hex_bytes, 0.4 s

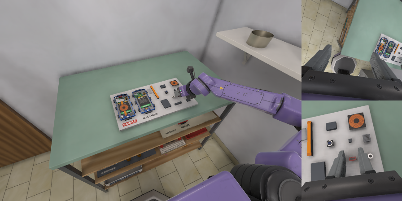R 158 490 502, -24 78 58, 92 0 38, 31. L -485 145 217, 6 94 32, 82 -23 52, 94. Base. Head -22 48. Camera 529, 0 74 67, 100 0 0

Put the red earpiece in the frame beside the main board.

8108017EF800800800D62800800800800800800000800800800800800
